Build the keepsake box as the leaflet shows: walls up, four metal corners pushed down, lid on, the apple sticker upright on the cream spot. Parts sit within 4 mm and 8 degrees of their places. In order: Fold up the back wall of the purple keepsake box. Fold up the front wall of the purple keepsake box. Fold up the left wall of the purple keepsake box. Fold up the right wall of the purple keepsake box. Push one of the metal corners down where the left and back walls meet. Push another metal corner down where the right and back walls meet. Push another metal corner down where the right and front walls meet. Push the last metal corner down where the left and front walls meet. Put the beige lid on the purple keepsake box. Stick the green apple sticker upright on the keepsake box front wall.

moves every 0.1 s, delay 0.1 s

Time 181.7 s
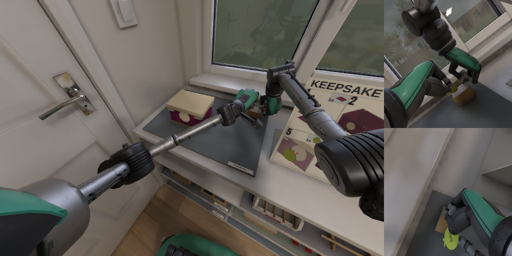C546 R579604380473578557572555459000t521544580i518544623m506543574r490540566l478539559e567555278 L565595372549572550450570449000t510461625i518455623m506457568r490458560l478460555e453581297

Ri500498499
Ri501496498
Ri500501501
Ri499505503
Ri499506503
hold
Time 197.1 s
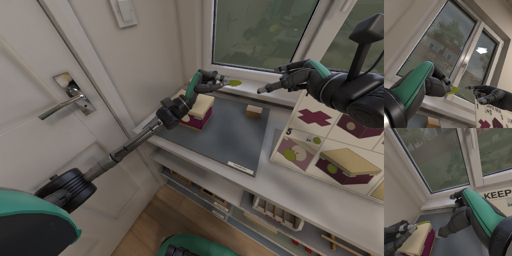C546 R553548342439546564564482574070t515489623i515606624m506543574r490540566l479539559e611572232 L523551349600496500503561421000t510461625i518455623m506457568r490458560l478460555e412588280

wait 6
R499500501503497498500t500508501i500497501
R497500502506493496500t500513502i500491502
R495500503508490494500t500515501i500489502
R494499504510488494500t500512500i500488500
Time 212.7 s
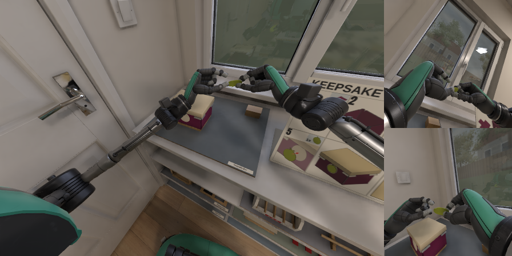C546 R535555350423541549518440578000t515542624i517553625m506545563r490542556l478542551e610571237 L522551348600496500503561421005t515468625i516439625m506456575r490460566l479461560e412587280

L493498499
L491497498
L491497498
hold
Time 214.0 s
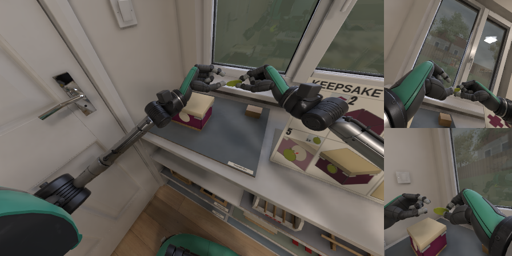C546 R535555350423541549518440578000t515542624i517553625m506545563r490542556l478542551e610571237 L520549347598516514501561421005t515468625i516439625m506456575r490460566l479461560e410589276

L505495496500488516500e511501508
L506496495500489515500
L506496496500489515500
L506496496500489516500
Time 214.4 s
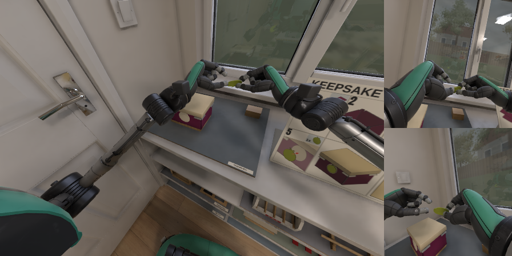C546 R535555350423541549518440578000t515542624i517553625m506545563r490542556l478542551e610571237 L522549346589536529500562421005t515468625i516439625m506456575r490460566l479461560e415590279

L506496496499489516500
L506496496500489516500
L507497497500489516500
L507497496500489515500
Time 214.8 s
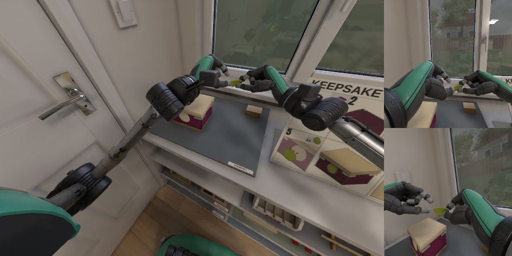C546 R535555350423541549518440578000t515542624i517553625m506545563r490542556l478542551e610571237 L524548345573554541499561421005t515468625i516439625m506456575r490460566l479461560e422589285

L506497496499489514500
L505498497500491511500
L503498498500494508500
Rt502510496i501491497r500501499 L502499499500497505500
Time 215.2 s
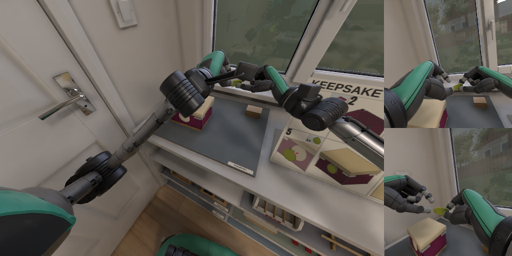C546 R535555350423541549518440578000t515542624i517553625m506545563r490542556l478542551e609571237 L525548344556566550499561421005t515468625i516439625m506456575r490460566l479461560e432585292

hold
hold
hold
L503503503500499503500
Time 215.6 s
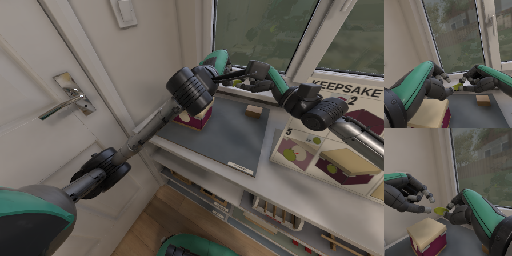C546 R535555350423541549518440578000t515543624i516554625m506545563r490543556l478542551e610571237 L526547344551569552498561421005t515468625i516439625m506456575r490460566l479461560e434584294

L507507505500498505500
L509508506499498506500
L508507506500498504500e507495505
L506506505500499503500
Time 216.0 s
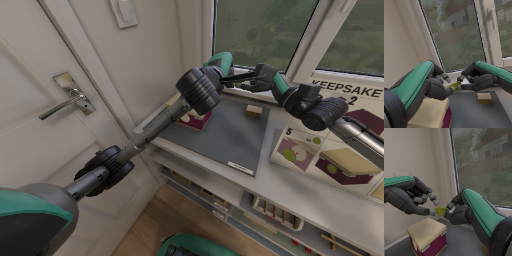C546 R535555350423541549518440578000t515543624i516554625m506545563r490543556l478542551e609571237 L528550346546572552496560420005t515468625i516439625m506456575r490460566l479461560e437584295

L503504503500499501500
L502502501
hold
L500500500
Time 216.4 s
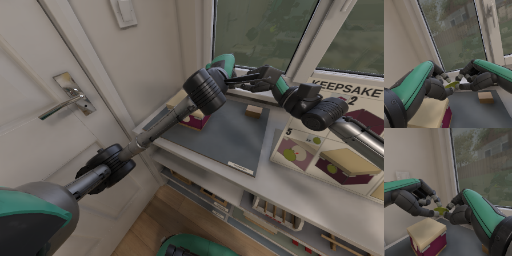C546 R535555350423541549518440578000t515543624i516554625m506545563r490543556l478542551e610571237 L529552347544573553496560420005t515468625i516439625m506456575r490460566l479461560e438583296

hold
hold
Lt500494500i500504500
hold
Lt500494500i500505500
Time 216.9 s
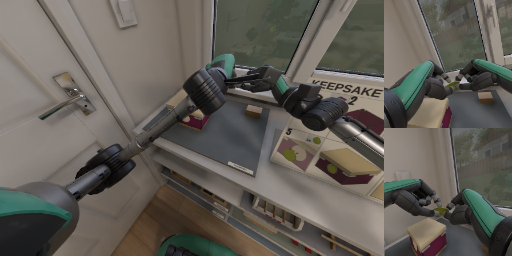C546 R535555350423541549518440578000t515543624i516554625m506545563r490543556l478542551e610571237 L529552347544573553496560420001t515465625i516441625m506457574r490460566l479461560e438583296

Lt500494499i501505500
Lt500495500i501505500
Lt500496500i501505500
Lt500496498i500504498m500500499l500500499
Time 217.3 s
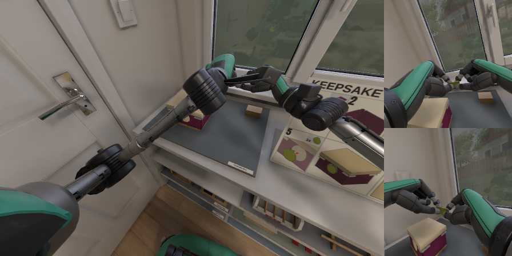C546 R535555350423541549518440578000t515543624i516554625m506545563r490543556l478542551e610571237 L529552347544573553496561420000t515459625i516445626m506457574r490460566l479461560e438583296

Lt501492496i501508496m500500497r500500497l500500498
Lt501488495i502511495l501500497
Li502510496m500500497r500500497
Lm500500497r500500497l501499497
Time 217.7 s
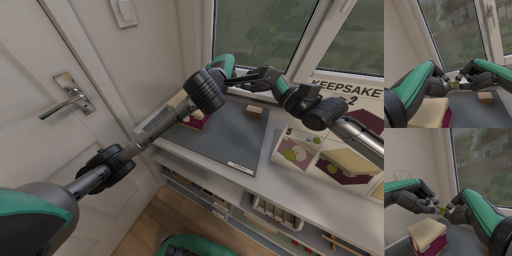C546 R535555350423541549518440578000t516543624i516554625m506545563r490543556l478542551e610571237 L529552347544573553496560420000t515458624i517447625m506456572r490460564l479461558e438583296

Rt501507497i501493497 Lt501490497m500500497r500500497
Rt500502499i500498499 Lm500500497r500500497l500500498
Rt500499500i500501500 Lm500500497r500500497l500500498
Rt500499500i500502500 Lm500500497l500500498
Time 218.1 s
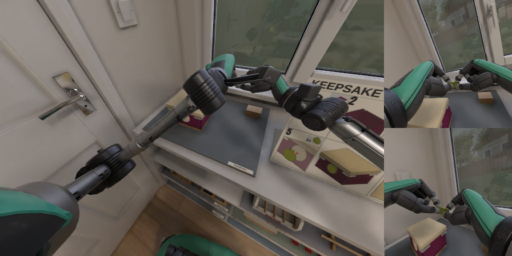C546 R535555350423541549518440578000t515542624i516554625m506545563r490543556l478542551e610571237 L529552347544573553496560420000t515458624i517447625m506456568r490460560l479461555e438583296

Rt500498500i500502500 Lm500500497r500499497l500499498
Rt500497500i499503500
Rt500493500i499505500m500500502r500499501l500499501 Lm500499498l500499498
Rt499491500r500497503l501498503
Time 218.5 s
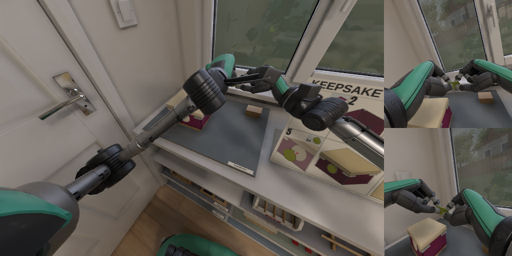C546 R535555350423541549518440578000t516539624i516557625m506545563r490543556l478542551e610571237 L529552347544573553496561420000t515457624i517447625m506456565r490459557l479460552e438583296

Rt499491501i499504501m500499507r500498506l501498505 Lm500499498r500499499l500499499
Rt499493501m500499504r500499504
Ri500501500m500499507r500500503
R501501500t498497501m500500505r500501504l500500502 Lr499498499l500499500
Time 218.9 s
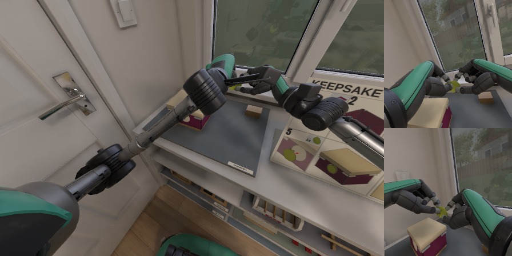C546 R535555350423541549518440578007t516531624i515562626m507544568r490540561l479539556e610571237 L529552347544573553496560420000t515458624i517447625m506455563r490458556l478459551e438583296

R502502501t498499501m500500505r500500504
R503502501t500503500r500501503l500500502
R504501501r500500502l500500502
R507502501
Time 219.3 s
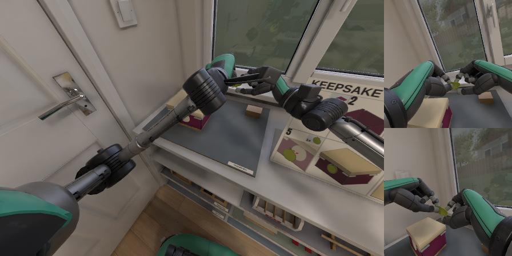C546 R536556351423541549518440578007t515530625i516561625m507543574r490541565l478539558e610571237 L529552347544573553496561420000t515457624i517447625m506455563r490457556l478458551e438583296

R510502501
R516501500
R522497498
R526495495
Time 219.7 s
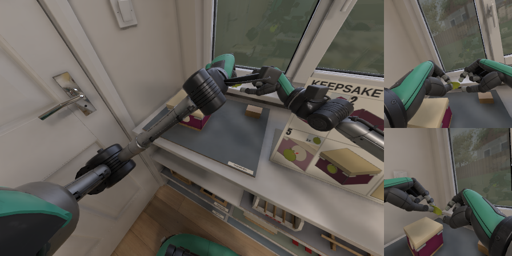C546 R540557351423541549518440578006t515532625i516561625m507543574r490540566l478539559e613567236 L529552347544573553496561420000t515457624i517447625m506455563r490457556l478458551e438583296

R526494494
R517495496
hold
R500500500
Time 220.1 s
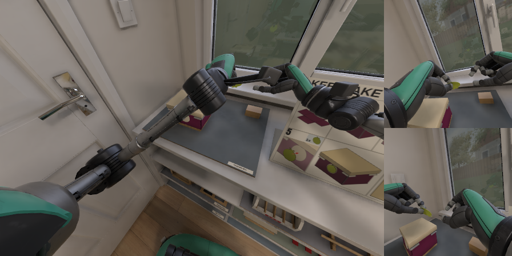C546 R549555349423541549518440578006t515532625i516561625m507543574r490540566l478539559e619554232 L529552347544572553496561421000t515457624i517447625m506455563r490457556l478458551e438583296

R500500500
hold
hold
Rt504502500i499504501m500500501
Rt527514496i499524501m499502517r500499505l501500501
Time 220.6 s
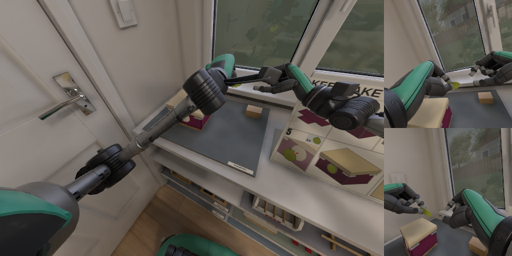C546 R549555349423541549518440578006t515532625i516561625m507543574r490540566l478539559e619553232 L529552347544573553496561420000t515457624i517447625m506455563r490457556l478458551e438583296

Rt545531484i503555492m497526544r498509534l500499514
Rt544547468i507567478m495578544r494551553l493521541
Rt520553458i509554473m499605507r493595531l482564537
Rt497543463i508525483r494587500l481578512
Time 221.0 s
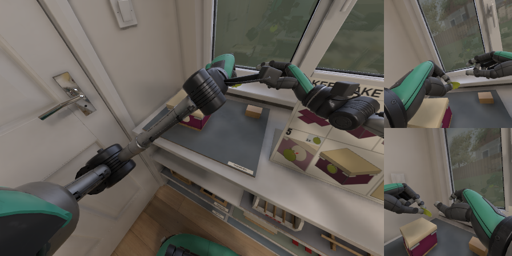C546 R549555349423541549518440578018t561560610i518614619m503572621r488551604l479540579e619553232 L529552347544573553496561420000t515457624i517447625m506455563r490457556l478458551e438583296

Rt492524479i505508492r499549482l485556488
Rt494507494i502498502m501506494r500513490l496517491
Rt500492507i495478517m500483512r501494504l498503497
Rt494478514i491445527m499430519r502455516l502484509
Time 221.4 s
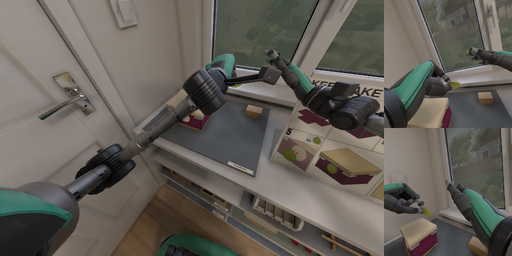C546 R549555349423541549518440578028t561602574i526639601m504651604r483638604l458616592e619553232 L529552347544573553496561420000t515457624i517447625m506455563r490457556l478458551e438583296

Rt482466512i492422520m501401487r505414496l512443507
Rt469458501i498432505m502420459r506417459l519427478
Rt471465493i501461497m503464458r506453447l514446459
Rt480477493i501487497l509482463
